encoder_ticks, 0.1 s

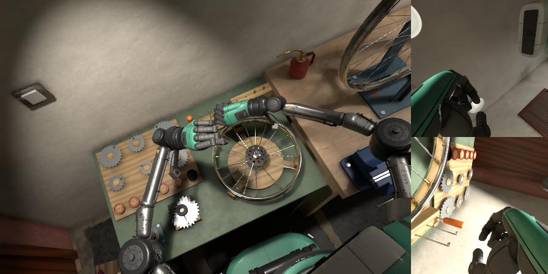R joints 86 32 -96 74 -40 22 51, 659 2 208, 81 30 -50, -35 94 0, 6, tips 18 32 106, 18 62 108, 6 44 74, -10 40 66, -21 39 59. L joints 78 37 -74 75 24 91 67, 432 52 468, -38 -92 5, 33 -19 -93, 6, tips 18 -32 106, 18 -62 108, 7 -43 74, -10 -40 66, -21 -39 60. Torso joints 330. Base. Camera 151 144 1181, 40 -5 -91, -37 -92 -11
3032,2411,953,2892,1591,2293,2632,6,18,32,106,18,62,108,6,44,74,-10,40,66,-21,39,59,2936,2469,1201,2897,2318,3079,2805,6,18,-32,106,18,-62,108,7,-43,74,-10,-40,66,-21,-39,60,330,0,0,2048

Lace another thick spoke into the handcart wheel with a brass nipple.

3034,2416,951,2901,1590,2289,2634,6,18,33,106,18,62,108,6,44,74,-10,40,66,-21,39,59,2936,2473,1202,2905,2318,3075,2803,6,18,-32,106,18,-62,108,7,-44,74,-10,-40,65,-22,-39,59,330,16,3,2068
